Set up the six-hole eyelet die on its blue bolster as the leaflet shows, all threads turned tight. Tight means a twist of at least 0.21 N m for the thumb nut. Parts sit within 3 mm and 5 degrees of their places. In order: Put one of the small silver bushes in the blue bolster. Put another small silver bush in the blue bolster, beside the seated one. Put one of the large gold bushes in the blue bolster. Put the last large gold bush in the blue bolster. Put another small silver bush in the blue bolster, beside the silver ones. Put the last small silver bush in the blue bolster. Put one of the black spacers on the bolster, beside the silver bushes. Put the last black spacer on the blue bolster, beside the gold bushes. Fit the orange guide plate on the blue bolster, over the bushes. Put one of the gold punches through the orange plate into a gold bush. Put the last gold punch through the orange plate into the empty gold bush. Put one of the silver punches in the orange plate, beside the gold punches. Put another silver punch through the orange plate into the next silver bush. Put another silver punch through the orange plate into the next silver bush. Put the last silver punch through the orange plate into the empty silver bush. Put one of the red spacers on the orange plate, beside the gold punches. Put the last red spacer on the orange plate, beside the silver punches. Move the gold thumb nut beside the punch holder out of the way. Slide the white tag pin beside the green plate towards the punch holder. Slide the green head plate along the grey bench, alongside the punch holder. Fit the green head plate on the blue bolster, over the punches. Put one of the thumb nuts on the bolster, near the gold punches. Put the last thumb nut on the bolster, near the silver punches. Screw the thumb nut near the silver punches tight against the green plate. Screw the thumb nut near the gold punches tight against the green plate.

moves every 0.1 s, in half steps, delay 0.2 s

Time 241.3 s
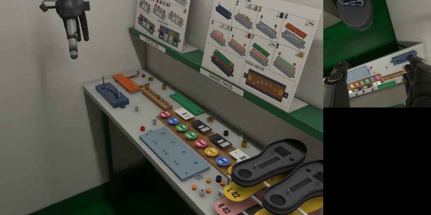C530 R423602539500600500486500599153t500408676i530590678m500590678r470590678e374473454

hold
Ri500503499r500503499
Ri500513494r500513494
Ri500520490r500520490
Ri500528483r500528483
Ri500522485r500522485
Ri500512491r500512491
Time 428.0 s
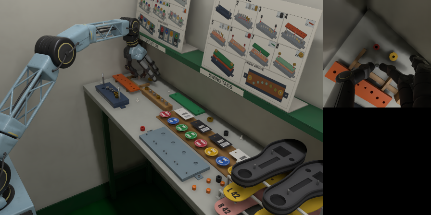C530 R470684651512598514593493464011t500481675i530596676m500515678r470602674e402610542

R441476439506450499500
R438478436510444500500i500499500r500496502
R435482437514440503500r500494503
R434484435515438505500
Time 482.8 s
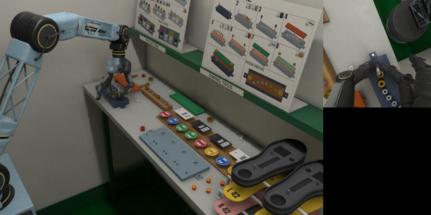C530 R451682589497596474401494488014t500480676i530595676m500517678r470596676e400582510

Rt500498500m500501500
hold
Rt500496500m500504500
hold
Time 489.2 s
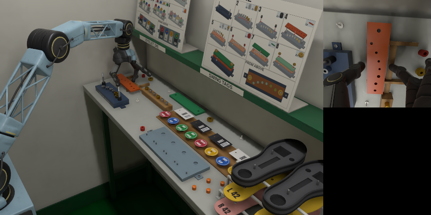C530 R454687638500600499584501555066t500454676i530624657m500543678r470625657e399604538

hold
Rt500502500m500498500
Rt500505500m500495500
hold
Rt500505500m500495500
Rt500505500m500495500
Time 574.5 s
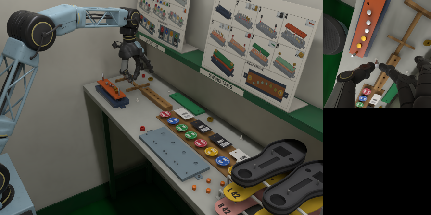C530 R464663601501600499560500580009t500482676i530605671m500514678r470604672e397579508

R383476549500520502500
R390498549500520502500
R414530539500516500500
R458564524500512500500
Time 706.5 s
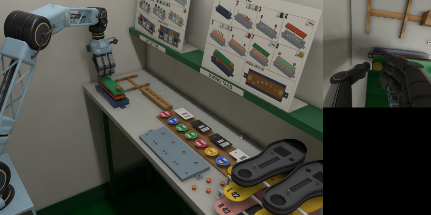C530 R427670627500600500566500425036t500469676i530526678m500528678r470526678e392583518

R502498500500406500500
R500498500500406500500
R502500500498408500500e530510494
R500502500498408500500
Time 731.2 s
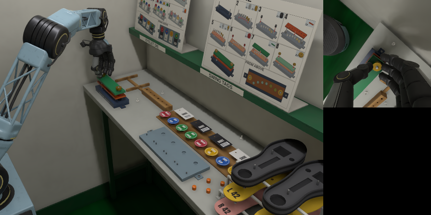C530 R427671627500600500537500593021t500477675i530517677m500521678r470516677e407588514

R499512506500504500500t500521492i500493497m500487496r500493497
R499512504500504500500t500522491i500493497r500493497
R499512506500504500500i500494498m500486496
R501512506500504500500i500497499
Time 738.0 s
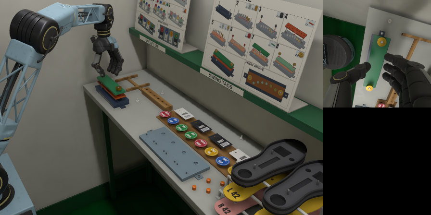C530 R437663612500600500566500575035t500470675i530527678m500528678r470527678e403580503

R515502477498410502500e530502476
R516500475498410502500e532504472
R516500473500410500500e531504470
R516500475500410500500
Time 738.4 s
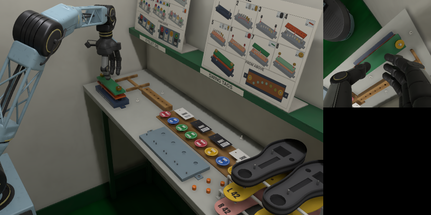C530 R440663607500600500509500600035t500470675i530527678m500528678r470527678e408579497

R516498475500410500500
R516500475498410500500
R514500474498410500500
R516500475500410500500
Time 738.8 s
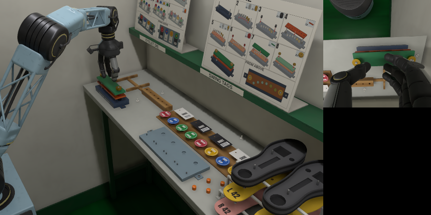C530 R443663602500600500447500585035t500470675i530527678m500528678r470527678e413580491

R516500473500410500500e535510469
R516500473498410500500
R518502473498410500500
R516502473498410502500
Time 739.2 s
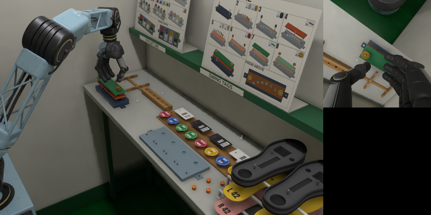C530 R446663596501600500407500536035t500470675i530527678m500528678r470527678e419581485

R516502473500410502500
R515504477500414500500e541522470
R515508479500422500500
R512508484500438500500e522512482
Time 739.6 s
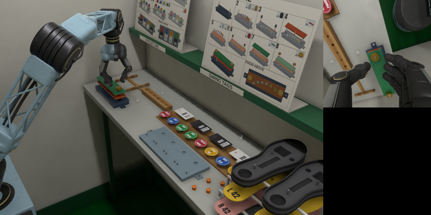C530 R449663591500600500404500473035t500470675i530527678m500528678r470527678e426584478

R506508489500456500500e499496494
R501504496500476500500e487490501
hold
R500500500
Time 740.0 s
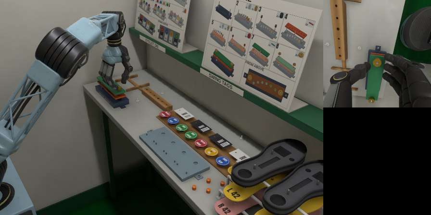C530 R451665588500600500422500437035t500470675i530527678m500528678r470527678e431586474

hold
hold
hold
R498506500
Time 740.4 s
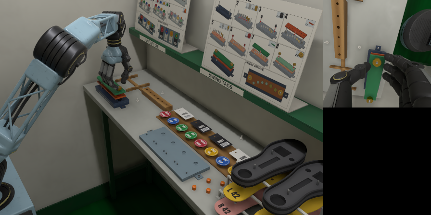C530 R451665588500600500423500436035t500470675i530527678m500528678r470527678e430586474

R496510501
R496516501
R498516502
R500514500
R500510500
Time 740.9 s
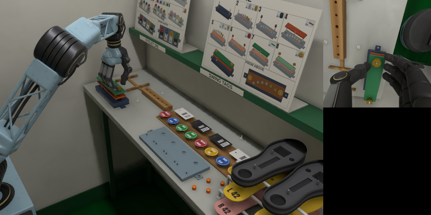C530 R450666588500600500423500437035t500470675i530527678m500528678r470527678e430586475

R498508498
hold
R500502500
hold
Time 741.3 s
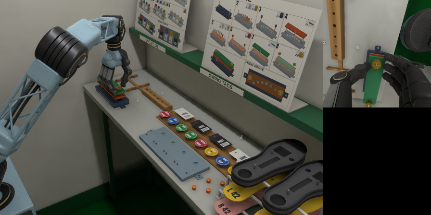C530 R450669588500600500423500436035t500470675i530527678m500528678r470527678e430586475

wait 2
Rt500501500i500499500m500499500r500499500
R500500500500502500500t500504500i500496500m500495500r500496500
R500500500500504500500t500508500i500492500m500492500r500493500
R500500500500506500500t500510500i500490500m500489500r500490500
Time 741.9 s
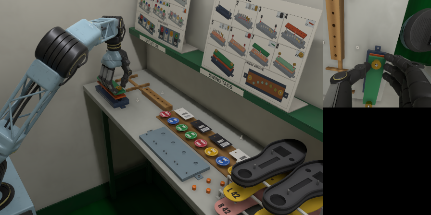C530 R450669588500600500423500436034t500470675i530527678m500528678r470527678e430586475

Rt500499500i500501500m500501500r500502500
R500500498500506500500t500502498i500503499m500502499r500503499
R498500498500524500500t500506497i500502499m500500498r500502499
R500500498500548500500t500510496i500498499m500497498r500498499
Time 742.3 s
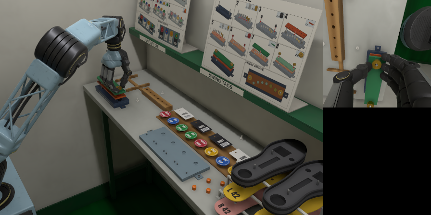C530 R450669589500600500421500439023t500474676i530520678m500520678r470520678e430586475

R498498500500572500500t500509497m500498499
R498498498500588500500t500510497i500497500m500497500r500496500
R496498497500596500500e462478515
R496498499500598500500i500498500
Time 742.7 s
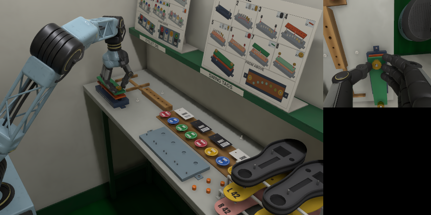C530 R451669589500600501406500465023t500475675i530521677m500521676r470522677e426583476

R496500499500598500500t500511497
R494498499500600500500t500511497i500498500m500497499r500498500
R494500499500600502500
R492498500500598502500m500496499
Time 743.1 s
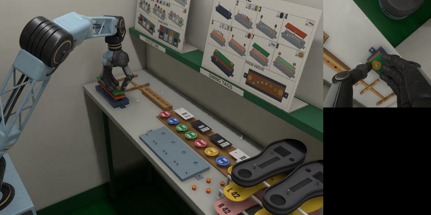C530 R451669589500600500403500523022t500475675i530519677m500520677r470519677e418579479

R492498500500594500500
R492498500500594500500
R491500502502594500500e475490511
R493500503502594500500t500512497i500499500m500494499r500499500e478492510
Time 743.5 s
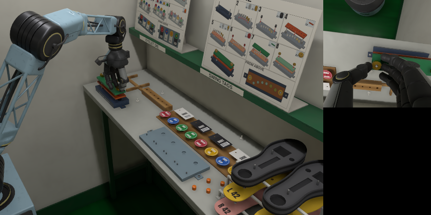C530 R452669588500600500447500585023t500475675i530518677m500521677r470517677e411576483

R495502503502594500500
R495502505500596500500i500498500
R495500505500596500500m500493498
R497502505502594500500
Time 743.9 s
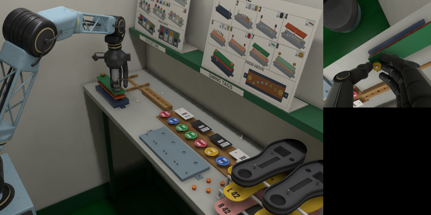C530 R451669588500600500502500600021t500477675i530517677m500521678r470517677e406574485

R497502504502594500500t500509497
R497502504502594500500
R497502504500594500500t500510497i500499500m500490497r500498500
R498502502500594500500
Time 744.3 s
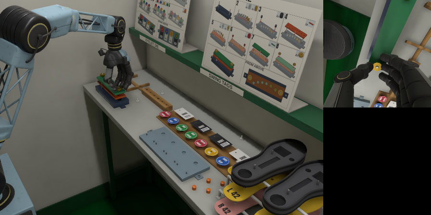C530 R451669588500600500570500572020t500478675i530516677m500522678r470516677e401573488

R500502502500596500500e486496507
R498502502502596500500i500499499m500488496
R500502500502594500500
R498502500500592500500
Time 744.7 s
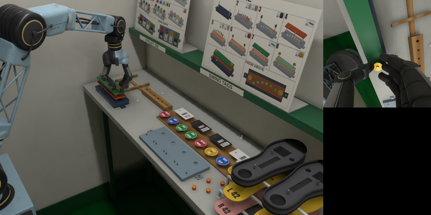C530 R451669588500600500599500513020t500480675i530515677m500523679r470515677e397572490

R498502500500592500500
R498502498500592500500
R496502497500590500500t500507498m500486496r500499500
R496502497500590500500
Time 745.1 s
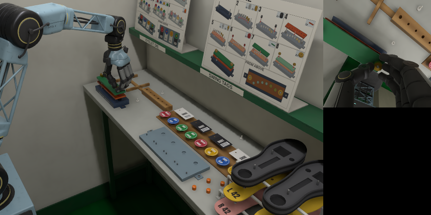C530 R451669588500600500586500450020t500480675i530514676m500523679r470515677e394571492

R495502497500592500500
R495502497500592500500
R494502499500586500500
R494502499500570502500e495500505
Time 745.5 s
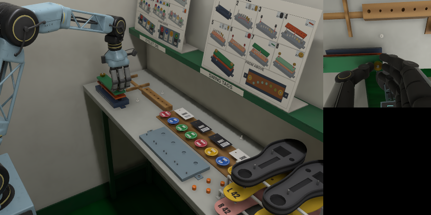C530 R451669588500600501539501408020t500480675i530514676m500523678r470514677e391571494

R494502499500550502500
R494502499498526500500
hold
hold
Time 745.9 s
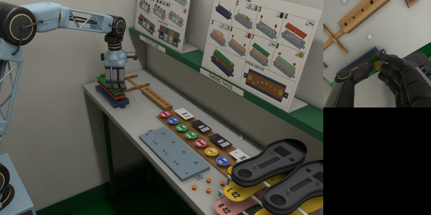C530 R451669588500600501489501401020t500479676i530514676m500522678r470514677e389570495

R496504499500500502500i500499500m500489496
R498504500500502502500t500504499m500495499
R498504500500504502500t500499500i500501500m500501500
Rr500501500
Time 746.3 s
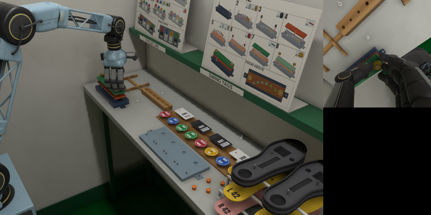C530 R451669588501600500485500401020t500479676i530514676m500521678r470514677e388570495

R496504499500502500500t500499500i500502500
R498502500500500500500t500499500i500502500m500501500r500502500
R500500500500482500500t500498500i500503500m500502500r500503500
R500500500500458500500t500495500i500507501m500505500r500508501
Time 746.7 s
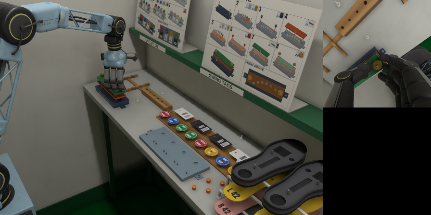C530 R451669588500600500482500402023t500477676i530515676m500523679r470514677e388571495

R500500500500434500500t500492499i500510501m500506499r500511501
R500498500498418500500t500494500i500509502m500504500r500510501
R502500498498410500500t500497500m500501500
R502500500500408500500i500504501
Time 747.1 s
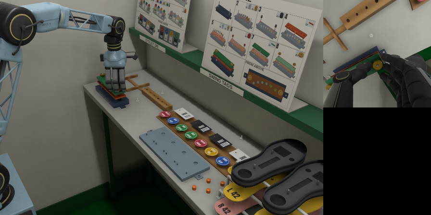C530 R451669588500600500508500400032t500473676i530521676m500527678r470521677e389571494

R502498500500408500500r500502500
R500498500500408500500
R500500500500406502500e521504488
R500500500500406502500
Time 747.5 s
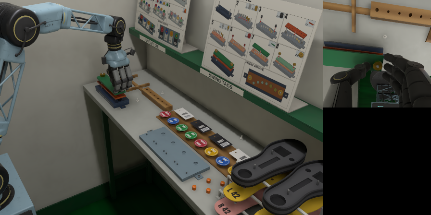C530 R451669588500600500566500425036t500470676i530527678m500529678r470527678e392571493

R502500500500408500500
R498500502500408500500
R500500500500408500500
R502500502500408500500
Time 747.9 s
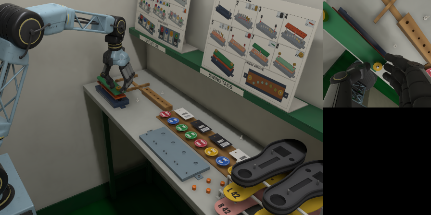C530 R451669588500600500598500482036t500470676i530528678m500529678r470528678e396572491

R500500502500406500500e525506489
R500500500500406500500
R500500500500408500500
R498498500500408500500
